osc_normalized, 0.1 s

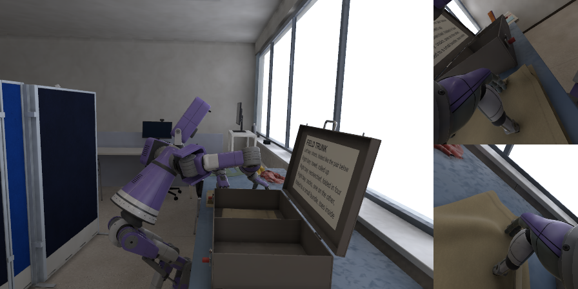R 561 -231 19, 0 0 -100, 91 -41 0, 80, tips 15 -1 124, 21 94 126, 4 94 125, -13 95 121. L 335 -138 20, -1 -5 -100, 33 94 -5, 81, tips 15 4 124, 21 -92 125, 4 -92 125, -13 -93 122. Base. Camera -634 -1437 543, 58 81 -12, 82 -58 3

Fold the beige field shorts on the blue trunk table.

[0.000, 0.000, 0.000, 0.000, 0.000, 0.000, -0.66, 0.000, 0.000, 0.000, 0.000, 0.000, 0.000, 0.000, 0.000, 0.000, 0.000, 0.000, 0.000, 0.000, 0.000, 0.000, 0.000, 0.000, 0.000, -0.83, 0.000, 0.000, 0.000, 0.000, 0.000, 0.000, 0.000, 0.000, 0.000, 0.000, -0.008, -0.003, 0.000, 0.000, 0.000]
